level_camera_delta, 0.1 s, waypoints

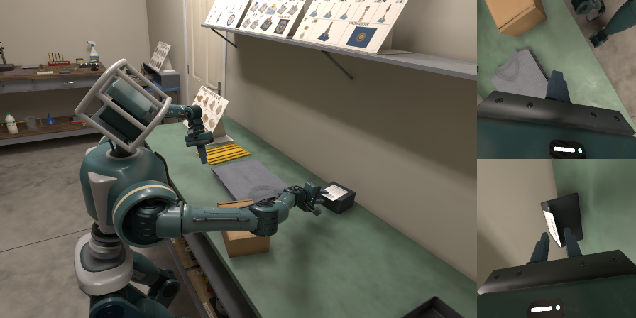R 384 699 1063, 78 31 53, -26 95 -18, 30. L -122 602 1159, 24 93 -27, -89 32 32, 0. Base. Camera 781, 2 45 89, 100 -4 0

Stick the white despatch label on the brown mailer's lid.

R514502512500500500500 L500501500500500500500 B500500500
